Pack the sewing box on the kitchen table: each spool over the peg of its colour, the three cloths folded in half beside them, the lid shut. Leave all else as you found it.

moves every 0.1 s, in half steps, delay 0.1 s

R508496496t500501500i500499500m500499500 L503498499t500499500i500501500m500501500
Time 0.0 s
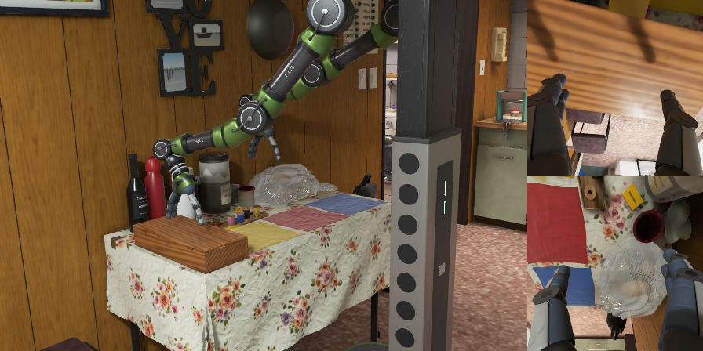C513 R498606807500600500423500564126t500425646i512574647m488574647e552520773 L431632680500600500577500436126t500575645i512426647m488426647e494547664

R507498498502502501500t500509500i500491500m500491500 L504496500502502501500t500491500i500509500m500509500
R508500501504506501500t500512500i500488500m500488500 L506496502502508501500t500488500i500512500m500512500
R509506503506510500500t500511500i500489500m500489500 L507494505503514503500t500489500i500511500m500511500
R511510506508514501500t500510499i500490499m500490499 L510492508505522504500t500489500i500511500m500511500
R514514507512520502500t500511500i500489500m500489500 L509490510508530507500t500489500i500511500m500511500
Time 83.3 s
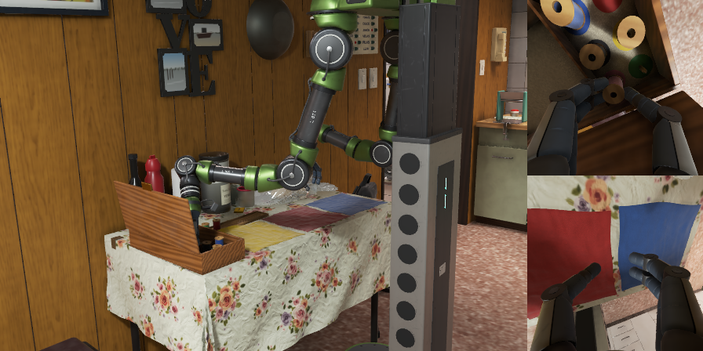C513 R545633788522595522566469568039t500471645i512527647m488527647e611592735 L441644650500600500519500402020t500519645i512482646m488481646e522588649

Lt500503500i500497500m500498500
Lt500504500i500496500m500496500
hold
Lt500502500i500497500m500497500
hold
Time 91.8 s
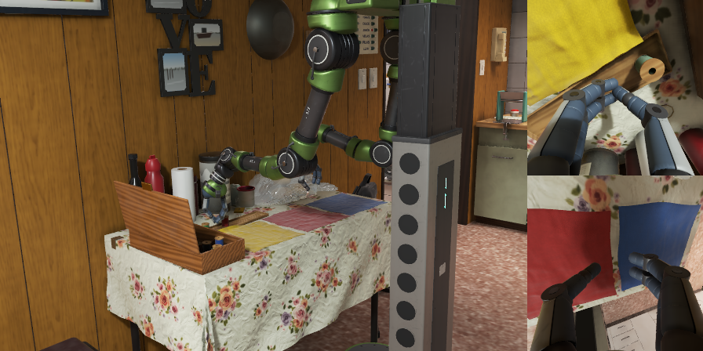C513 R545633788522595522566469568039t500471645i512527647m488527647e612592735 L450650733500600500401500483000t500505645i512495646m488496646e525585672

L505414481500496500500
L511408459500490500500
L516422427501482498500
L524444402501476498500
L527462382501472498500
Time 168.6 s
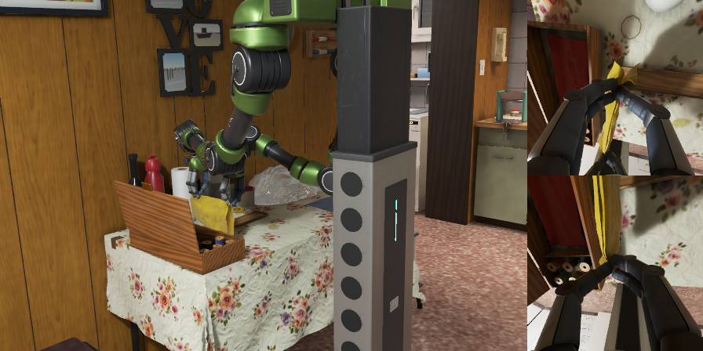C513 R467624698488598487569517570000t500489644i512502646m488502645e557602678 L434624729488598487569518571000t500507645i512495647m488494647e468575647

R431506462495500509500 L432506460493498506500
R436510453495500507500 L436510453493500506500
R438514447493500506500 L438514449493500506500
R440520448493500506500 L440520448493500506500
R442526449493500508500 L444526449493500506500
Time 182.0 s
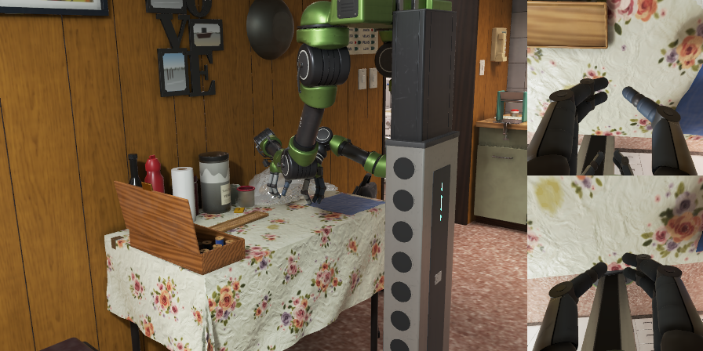C513 R548636744501600499572500569021t500480645i512518646m488518647e630602710 L518637776499600500572500569020t500519646i512482647m488482647e532588681

B492432500
B492433500
B493435500
B494437500
B494440500
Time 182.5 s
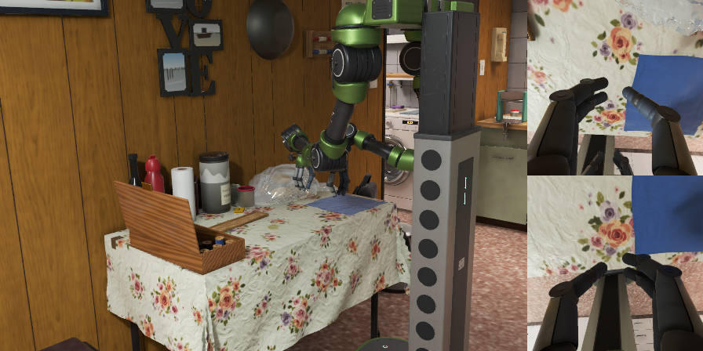C513 R574636769500600499572500569021t500480645i512518646m488518647e656602734 L544637800499600500572501569020t500519646i512482647m488482647e557588706

B494444500
B494449500
B495455500
B496461500
B496467500
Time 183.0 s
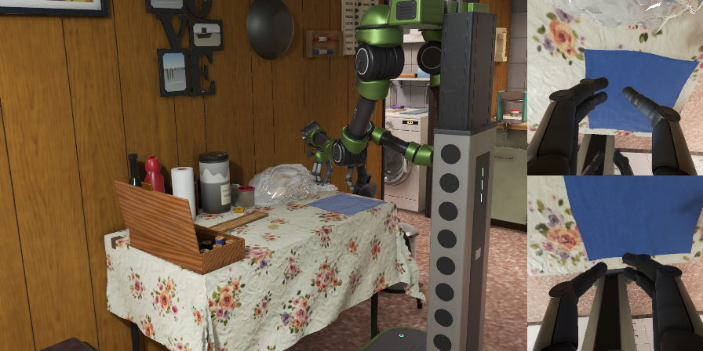C513 R592636786500600499572500569021t500480645i512518646m488518647e672602750 L562637818499600500572501569020t500519646i512482647m488482647e574588721

B497474500
B498481500
B499488500
hold
R500498496
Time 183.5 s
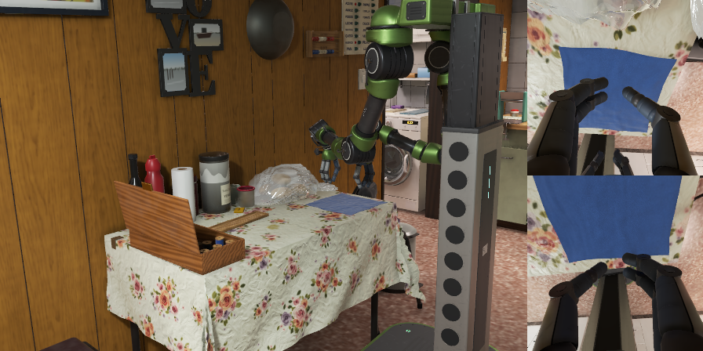C513 R600637794500600499572500569021t500480645i512518646m488518647e681602759 L570637825499600500572501569020t500519646i512482647m488482647e583588730

hold
hold
hold
hold
R501506498t500492500i500509500m500509500 L501506498t500508500i500492500m500492500
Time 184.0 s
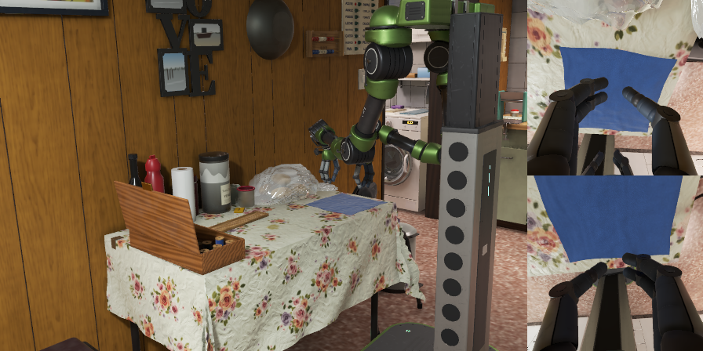C513 R600636793501600499572500569021t500480645i512518646m488518647e681602759 L569637825499600500572500569020t500519646i512482647m488482647e583588730

R501516498t500489500i500512500m500512500 L499516497t500512500i500488500m500488500
R500530496 L500528496
R501540496t500494500i500506500 L500538496
R501548496 L501546496
R501550496502498501500 L501548498
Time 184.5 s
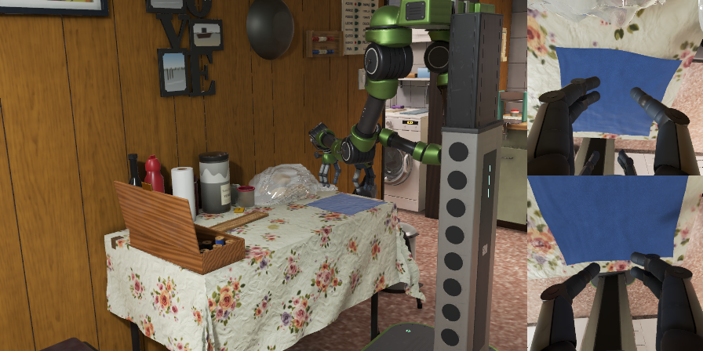C513 R600642793501600499572500569043t500469646i512530646m488530647e682602758 L569642825499600500572500569043t500531646i512470647m488471647e583588730

R501546498 L501544498500498500500
R501538498 L499538497
R501530498 L499528497
R501522498 L501522498
R501514498499500502500 L501512498
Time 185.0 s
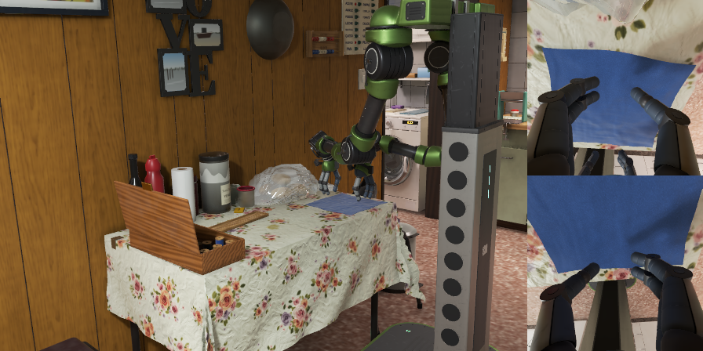C513 R600649793500600500572500570044t500469646i512530646m488530647e683601757 L569650825499600500572501570044t500531646i512470647m488470647e583588730

hold
hold
hold
hold
R501504498 L501504498501500498500
R501510498 L503510499
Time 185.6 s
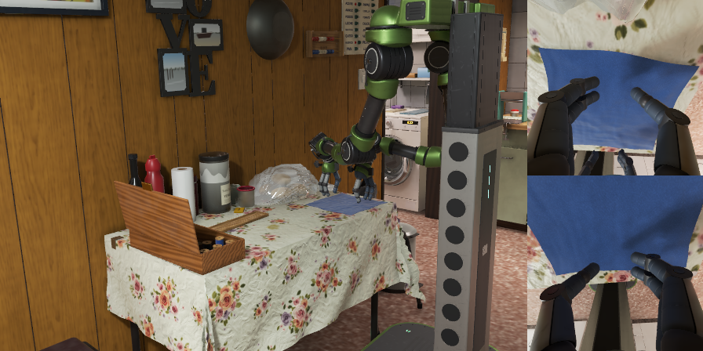C513 R600651793500600500572501570044t500469646i512530646m488530647e684601757 L569651825500600500572500570044t500531646i512470647m488470647e583588730

R503520499 L502518501
R503526499 L502524501
R503526499 L502526501
R503524499503500499500 L503524499
R503518499 L503518499
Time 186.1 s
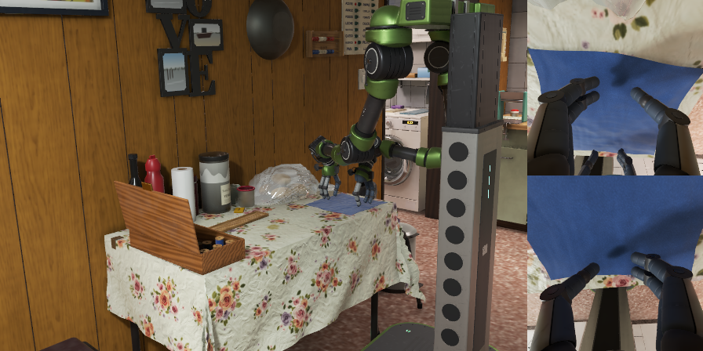C513 R600655793500600500572500570044t500469646i512530646m488530647e684601757 L569655825500600500572500570044t500531646i512470647m488470647e583588731

R503514499 L503514499
hold
R501504498
hold
hold
